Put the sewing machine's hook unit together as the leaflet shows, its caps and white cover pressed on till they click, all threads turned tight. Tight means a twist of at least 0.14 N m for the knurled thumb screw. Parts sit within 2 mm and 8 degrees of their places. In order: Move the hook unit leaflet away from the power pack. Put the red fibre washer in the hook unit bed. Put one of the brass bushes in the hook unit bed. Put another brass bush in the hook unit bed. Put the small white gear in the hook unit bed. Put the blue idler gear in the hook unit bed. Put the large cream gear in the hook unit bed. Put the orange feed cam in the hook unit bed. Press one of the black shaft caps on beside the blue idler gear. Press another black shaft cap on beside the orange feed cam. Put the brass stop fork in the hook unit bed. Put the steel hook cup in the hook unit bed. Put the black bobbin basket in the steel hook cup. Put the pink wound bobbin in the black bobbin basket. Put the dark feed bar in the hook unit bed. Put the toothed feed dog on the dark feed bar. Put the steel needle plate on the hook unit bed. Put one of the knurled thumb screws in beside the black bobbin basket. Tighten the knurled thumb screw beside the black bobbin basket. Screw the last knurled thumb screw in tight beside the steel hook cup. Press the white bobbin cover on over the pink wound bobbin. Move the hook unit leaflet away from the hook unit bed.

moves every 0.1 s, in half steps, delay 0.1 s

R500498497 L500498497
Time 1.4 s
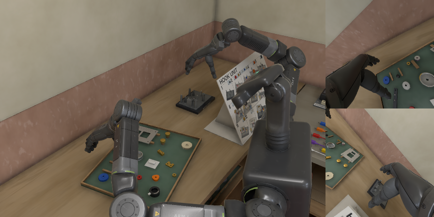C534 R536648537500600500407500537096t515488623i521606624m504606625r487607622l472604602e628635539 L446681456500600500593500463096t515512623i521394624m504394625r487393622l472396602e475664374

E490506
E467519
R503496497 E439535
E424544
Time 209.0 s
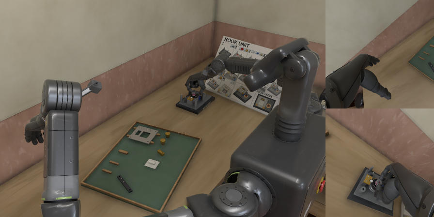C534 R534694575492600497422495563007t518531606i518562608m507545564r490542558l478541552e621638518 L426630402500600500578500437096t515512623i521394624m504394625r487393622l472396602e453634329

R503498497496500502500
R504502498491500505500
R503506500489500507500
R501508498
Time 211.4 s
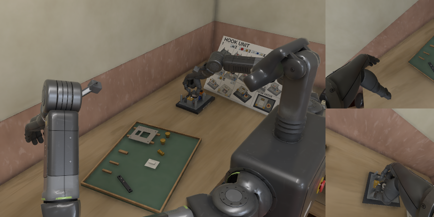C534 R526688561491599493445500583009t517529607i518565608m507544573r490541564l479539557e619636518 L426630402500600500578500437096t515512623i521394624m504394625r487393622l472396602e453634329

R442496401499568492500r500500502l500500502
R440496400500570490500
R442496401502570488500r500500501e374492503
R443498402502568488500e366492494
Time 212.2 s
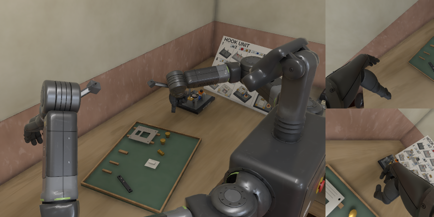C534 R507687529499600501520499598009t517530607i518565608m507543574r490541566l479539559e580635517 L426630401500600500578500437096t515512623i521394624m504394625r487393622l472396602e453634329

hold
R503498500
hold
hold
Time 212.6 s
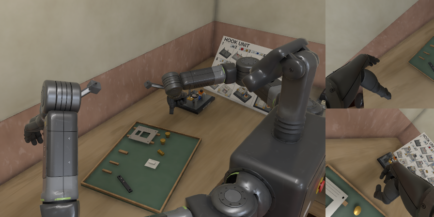C534 R506688528500600500522500597009t517530607i518565608m507543574r490541566l479539559e579635516 L426630401500600500578500437096t515512623i521394624m504394625r487393622l472396602e453634329

hold
hold
R503500500
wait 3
R502498501 B500501500
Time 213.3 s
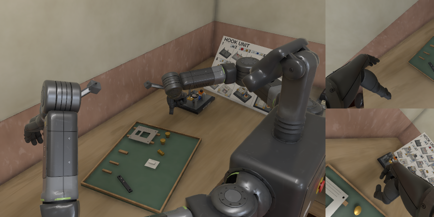C534 R506688528500600500522500597009t517530607i518565608m507543574r490541566l479539559e579635516 L426630401500600500578500437096t515512623i521394624m504394625r487393622l472396602e453634329

B498508500
B496519500
B494531500
B491541500
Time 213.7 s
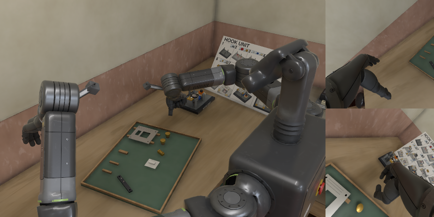C534 R504688523500600500522500597009t517530607i518565608m507543574r490541566l479539559e575635510 L424629397500600500578500437096t515512623i521394624m504394625r487393622l472396602e450634322

B489550500
B488556500
B488560500
B487560500
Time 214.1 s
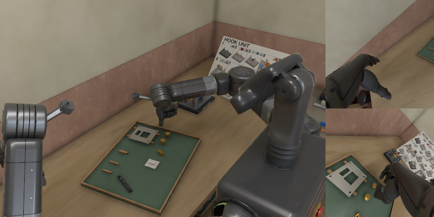C534 R492688501500600500522500598009t517530607i518565608m507543574r490541566l479539559e565635489 L412630374500600500578500437096t515512623i521394624m504394625r487393622l472396602e440634302

B488559499
B489554500
B490547500
B491539500
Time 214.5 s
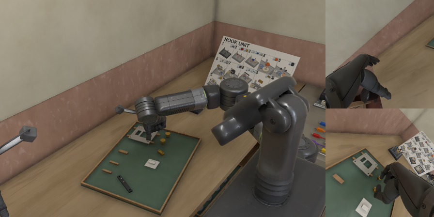C534 R481688479500600501522499597009t517530607i518565608m507543574r490541566l479539559e554635468 L401630353500600500578500437096t515512623i521394624m504394625r487393622l472396602e429634281

B494528500
B497516500
hold
hold
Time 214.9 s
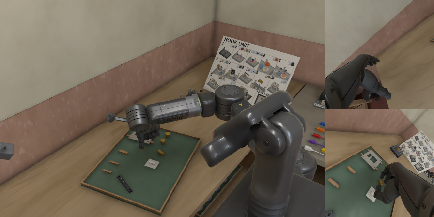C534 R478688472500600500522499597009t517530607i518565608m507543574r490541566l479539559e551635461 L398630346500600500578500437096t515512623i521394624m504394625r487393622l472396602e425634274

hold
hold
hold
hold
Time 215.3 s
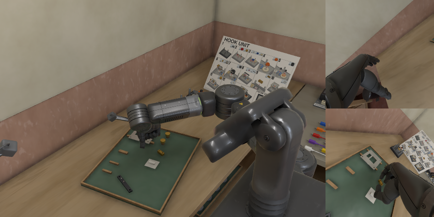C534 R478688473500600500523500597009t517530607i518565608m507543574r490541566l479539559e551635461 L398630346500600500578500437096t515512623i521394624m504394625r487393622l472396602e425634274

hold
hold
hold
R498500490500506500500
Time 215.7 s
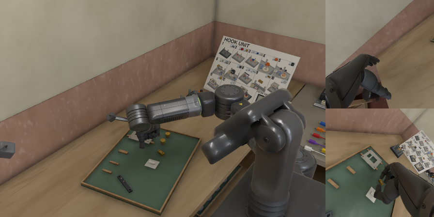C534 R478688473500600500522500597009t517530607i518565608m507543574r490541566l479539559e551635461 L398630346500600500578500437096t515512623i521394624m504394625r487393622l472396602e425634274

R491502480500514500500
R482506465500522500500e456498485
R477510455500530500500e441490478
R472512446500536500500e432480470
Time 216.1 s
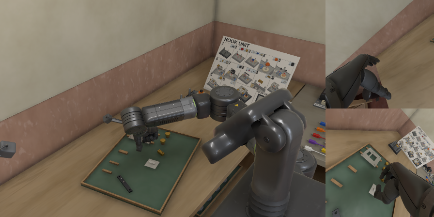C534 R475689467500600500535500594009t517530607i518565608m507543574r490541566l479539559e543635459 L398630346500600500578500437096t515512623i521394624m504394625r487393622l472396602e425634274

R470512445500538500500e428478465
R470512445500538500500e429476460
R472512446500538500500e432478457
R471512443500540500500e431478452
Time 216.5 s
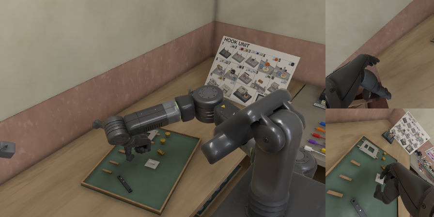C534 R469692456500600500558500582009t517530607i518565608m507543574r490541566l479539559e529630451 L398630346500600500578500437096t515512623i521394624m504394625r487393622l472396602e425634274

R470512445499540502500e434480449
R474512450499538502500e444486452
R478512457500534500500
R483522463500528500500
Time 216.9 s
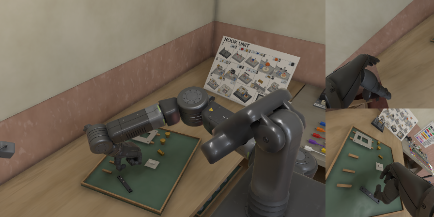C534 R463695446500600500577500564009t517530607i518565608m507543574r490541566l479539559e518628442 L398630346500600500578500437096t515512623i521394624m504394625r487393622l472396602e425634274

R486530470498520499500
R491536480
R496534489499504502500
R500522497
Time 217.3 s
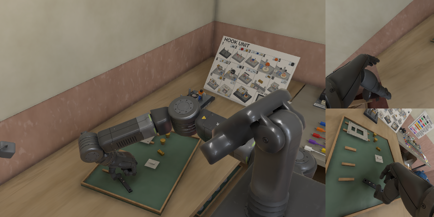C534 R460702442500600500583500556009t517530607i518565608m507543574r490541566l479539559e514634438 L398630346500600500578500437096t515512623i521394624m504394625r487393622l472396602e425634274

hold
hold
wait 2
R504498501
hold
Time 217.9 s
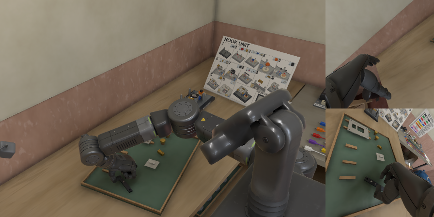C534 R460703442500600500583500556009t517530607i518565608m507543574r490541566l479539559e514634438 L398630346500600500578500437096t515512623i521394624m504394625r487393622l472396602e425634274

hold
hold
R503508500
R503520500500498500500
R503526500
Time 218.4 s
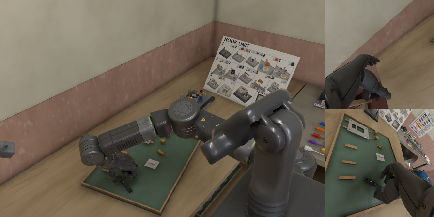C534 R460704442500600500583500556009t517530607i518565608m507543574r490541566l479539559e513635438 L398630346500600500578500437096t515512623i521394624m504394625r487393622l472396602e425634274

R502524501
R502520501
R503516500
R503508500
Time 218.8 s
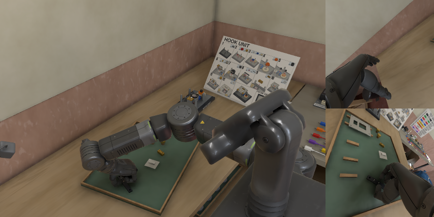C534 R460709442500600500582500557009t517530607i518565608m507543574r490541566l479539559e513638437 L398630346500600500578500437096t515512623i521394624m504394625r487393622l472396602e425634274

hold
hold
Rt500502500i500497500
Rt500505500i500494500
hold
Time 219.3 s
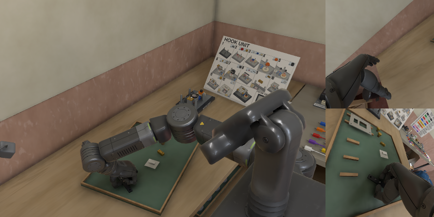C534 R460710442500600500582500557007t517531607i518563608m507543574r490541566l479539559e513639437 L398630346500600500578500437096t515512623i521394624m504394625r487393622l472396602e425634274

Ri501494500
Rt500497500i501494500
Rt500499499i500498498
Rt501502498i501497497m500500498r500500498l500500498
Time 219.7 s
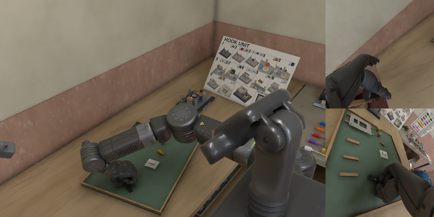C534 R460710442500600500582500557003t517532607i519557609m507543574r490541566l479539559e513638437 L398630346500600500578500437096t515512623i521394624m504394625r487393622l472396602e425634274

Ri500499498m500500497r500500497
Rt501505498i501496499m500500497l500500497
Rt500505498i501495498m500500497r500500497
Rt500506497i501494497m500500497r500500497l501501498
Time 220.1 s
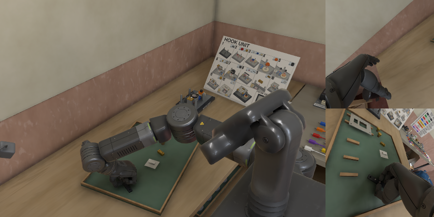C534 R460710442500600500582500557002t518533606i519558608m507543571r490540563l478539557e513638437 L398630346500600500578500437096t515512623i521394624m504394625r487393622l472396602e425634274

Rt500507497i501493497m500500497l501501498
R504490501t500507496m500500497r500500497l500501498
R504470501
R505444504t500509496i501492496m500500497r499501497l500500498e503464505
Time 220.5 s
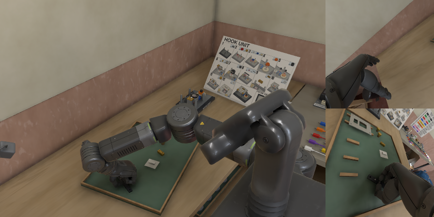C534 R461709442500600500582500557002t518533607i519558609m507543567r491541560l479541554e513637438 L398630346500600500578500437096t515512623i521394624m504394625r487393622l472396602e425634274

R505420509e509446508
R509422518500492500500t501508496m500501498l500501498e511438509
R512442523500480500500e516444513
R514468530500470500500i502491495m500501498r500501499
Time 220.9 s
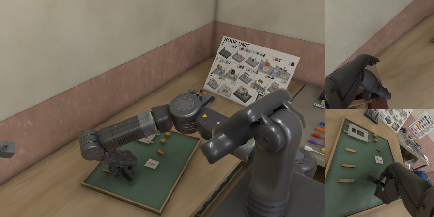C534 R461695444500600500580500560002t517533607i518558609m507544564r490541557l478541552e516626440 L398630346500600500578500437096t515512623i521394624m504394625r487393622l472396602e425634274

R515482535500464500500
R516486541500460500500
R517488545500458500500
R518486548500458500500
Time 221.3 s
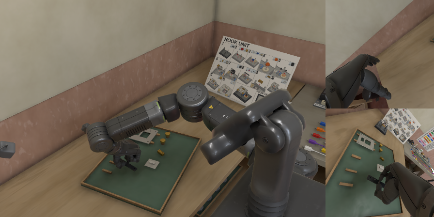C534 R463692450500600500566500575002t518533607i519557609m507545563r490542557l478542552e521623444 L398630346500600500578500437096t515512623i521394624m504394625r487393622l472396602e425634274

R518488548500458500500
R518486548502458501500e547478531
R519488546500458500500e551482529
R519486549500458500500e557490531
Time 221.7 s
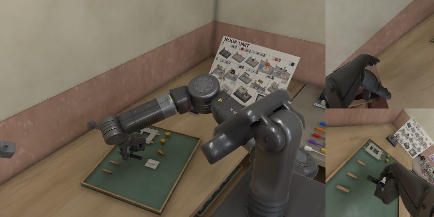C534 R466690459500600500542500591002t518533607i519557609m507545563r490542557l478542552e530619450 L398630346500600500578500437096t515512623i521394624m504394625r487393622l472396602e425634274

R518488548500460500500
R519488549502460501500
R518486548502458501500
R519488546500458500500
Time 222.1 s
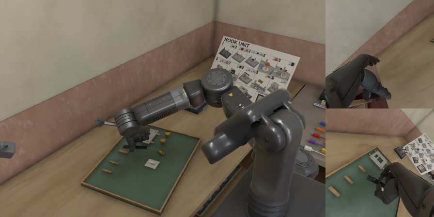C534 R470688470500600500512500599002t518533607i519557609m507545563r490542557l478542552e544617457 L398630346500600500578500437096t515512623i521394624m504394625r487393622l472396602e425634274

R517488545500462500500
R515490538500468500500
R511490527502476501500
R507494516500486503500
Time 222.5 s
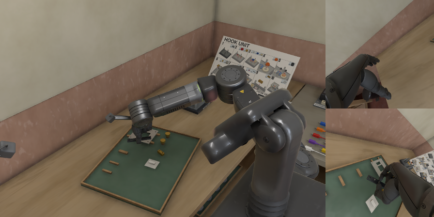C534 R473686478501600500487500599002t518533607i519557609m507545563r490542557l478542552e553617460 L398630346500600500578500437096t515512623i521394624m504394625r487393622l472396602e425634274

hold
R502498501500498500500
R501498498
hold
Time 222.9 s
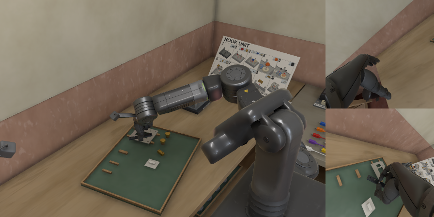C534 R473686480500600500483500598002t518533607i519557609m507545563r490542557l478542552e554618460 L398630346500600500578500437096t515512623i521394624m504394625r487393622l472396602e425634274

hold
B501495500
B502486500
B503475500
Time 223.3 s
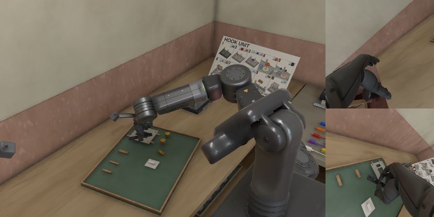C534 R474686481500600501483499598002t518533607i519557609m507545563r490542557l478542552e556618463 L398630347500600501578500437096t515512623i521394624m504394625r487393622l472396602e426634276

B504466500
B506457500
B507449500
B508443500
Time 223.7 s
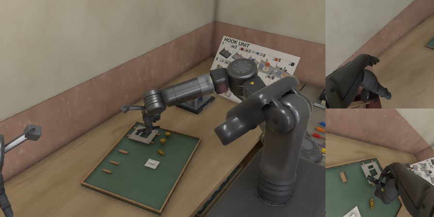C534 R482686494500600501483500599002t518533607i519557609m507545563r490542557l478542552e562618473 L407630361500600500578500437096t515512623i521394624m504394625r487393622l472396602e432634286

R501496498 B508438500
B509435500
B509433500
B509432500
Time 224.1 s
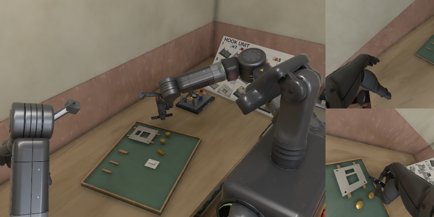C534 R497686520500600501483499598002t518533607i519557609m507545563r490542557l478542552e579618501 L422630386500600500578500437096t515512623i521394624m504394625r487393622l472396602e449634314

B508434500
B508438500
B508442500
B507450500
